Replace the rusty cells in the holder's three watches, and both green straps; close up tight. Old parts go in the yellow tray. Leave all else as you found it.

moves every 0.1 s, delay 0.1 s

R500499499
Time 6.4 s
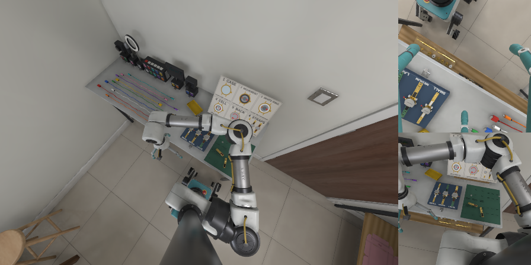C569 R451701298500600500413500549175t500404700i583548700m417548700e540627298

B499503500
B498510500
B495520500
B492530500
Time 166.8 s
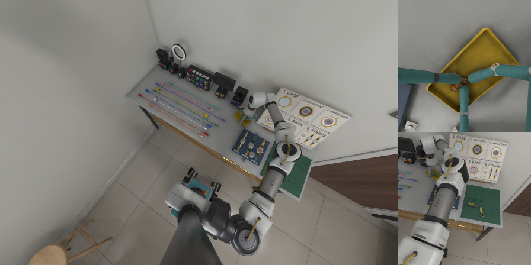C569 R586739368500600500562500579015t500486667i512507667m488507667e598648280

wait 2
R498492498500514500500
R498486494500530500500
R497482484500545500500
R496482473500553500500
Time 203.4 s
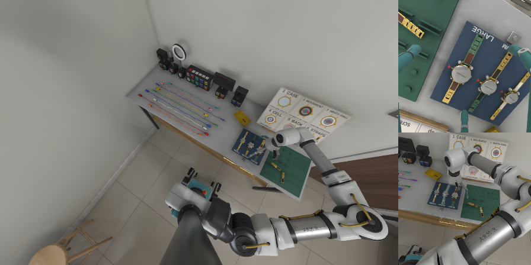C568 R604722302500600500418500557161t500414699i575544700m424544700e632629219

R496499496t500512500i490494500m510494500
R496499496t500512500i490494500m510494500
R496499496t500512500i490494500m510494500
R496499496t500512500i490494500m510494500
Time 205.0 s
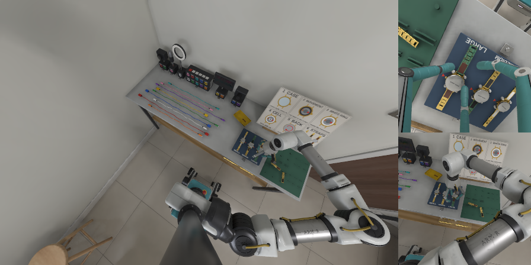C568 R600722297500600500416500555037t500478699i523513700m478513700e632630216

R495499496t500503500i495497500m505497500
R496499496t500503499i497498499m504498499
R497499497t500510497i490494496m513493496
Rt500501499i497498499m502499499
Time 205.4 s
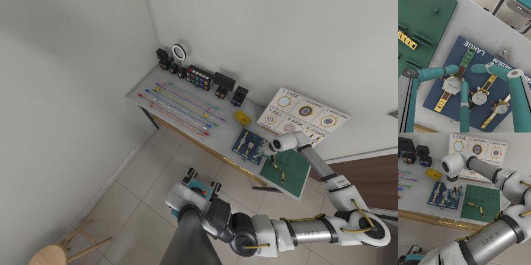C568 R599722296500600500416500554020t500484698i515509698m485509698e632630215

Rt500497501i502501501m498501501
hold
hold
R499502499500497499500
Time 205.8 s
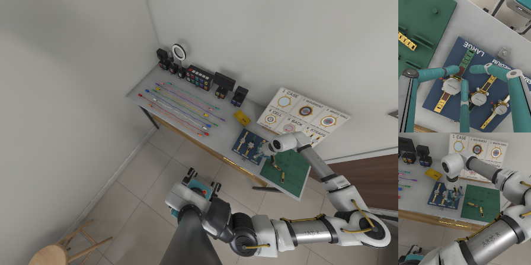C568 R599722295500600500416500554024t500481699i516509699m484509699e632630215

R499506499500495499500
R499511499
R499513500
R499512500500499500500
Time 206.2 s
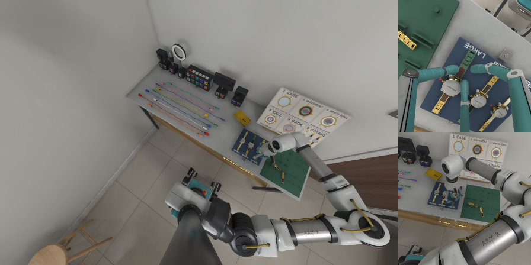C568 R599725295500600500414500551025t500481699i516509699m484510699e632631216

R499509500
hold
R499503499
hold
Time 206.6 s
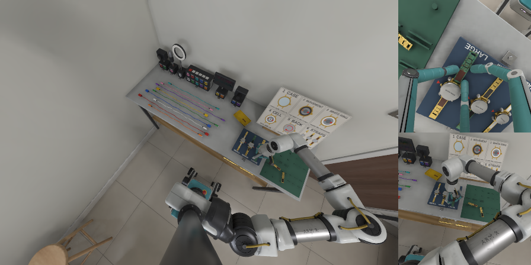C568 R599728295500600500413500550025t500481699i516509699m484510699e633632216

Rt500504500i497498500m503498500
hold
Rt500504500
Rt500499500i497498500m503498500
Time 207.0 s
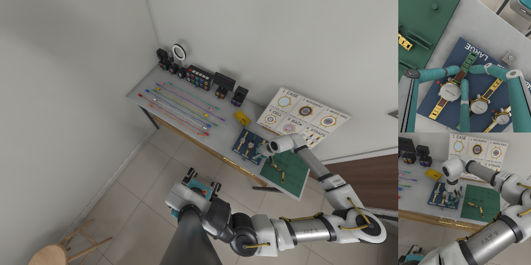C568 R600728296500600500413500550019t500482699i514508699m487508699e633632216

Rm503498500
Ri497498500m504498500
Ri496498500m504498500
hold
Ri496498500m503498500
Rt500507498i492495497m508495497
R499501499
R499499499t500507498i493496497m508495497
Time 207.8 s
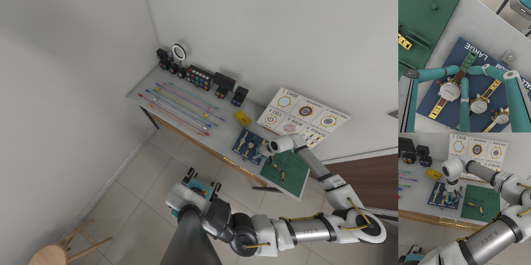C568 R600728295500600500413500550012t500484699i509506698m492506698e633632216

R499496499i495495498m506495498
R499493499i495495498
R499491499t500504499i495495498m505494497
R499488499t500506498i494495497m506494496e500495498
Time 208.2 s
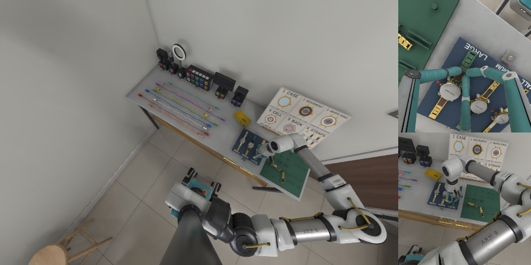C568 R599727295500600500413500550007t500486698i506505697m495506698e633632215

R499487499t500507498i493494497m507493496e500495498
R499486500t500508497i492494496m508493496e499493496
R498488500t500510497i491493496m509492496e500497497
Rt500511496i490492495m511492495e500499498
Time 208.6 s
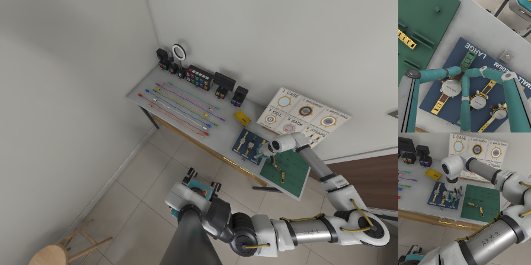C568 R600723295500600500414500550006t500486698i505505697m496505697e632630215

Rt500512496i489492495m512491495
Rt500513496i487491494m513490494
Rt500514495i486490493m514489493
Rt500515495i485489493m516489492
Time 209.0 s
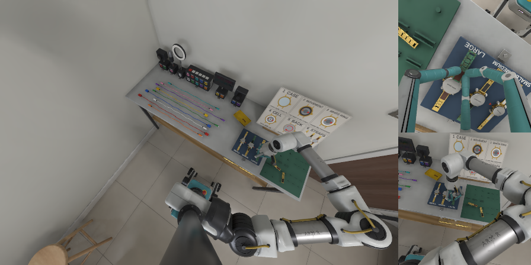C568 R599722295500600500414500550005t500486698i505505697m496505697e632629215

R499498501500499500500t500517494i484489492m517488491
R497497505500494500500t500515495i486490493m514489493
R495496512500487500500t500512496i489491495m512491494
R492496521500482500500t500511496i490492495m510492495
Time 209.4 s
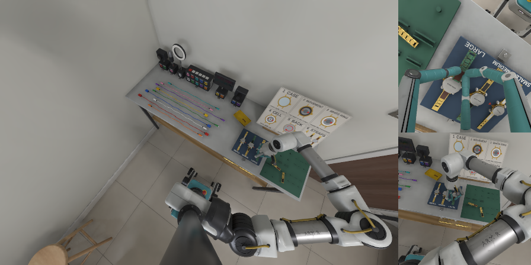C568 R599721297500600500411500545005t500486698i505505697m496505697e632629217

R490497530500480500500t500510497i492493496m509492496
R487498539500480500500t500509497i493494496m508493496
R485499547500480500500i493494497m507493497
R482499556500480500500t500508498m507494497
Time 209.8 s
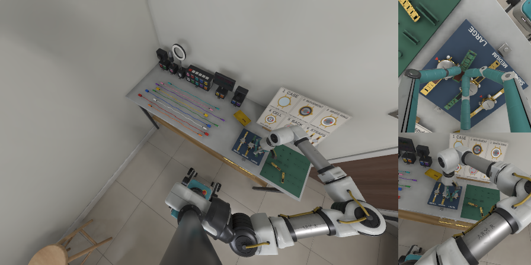C568 R596721306500600500403500526005t500486698i505505697m496505697e629628229

R480499562501479499500i494495498m506494497e479501560
R478499567501479499500t500507498e474501562
R477498569501480500500i495495497
R477498570501480500500
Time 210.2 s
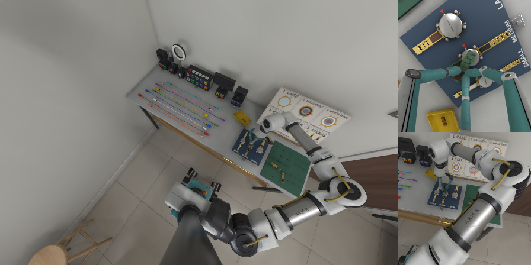C568 R590721327500600499400500502005t500486699i505505697m496505697e621628250

R478499570501480500500
R478499569501480500500
R478499567501480500500
R480499562501480499500
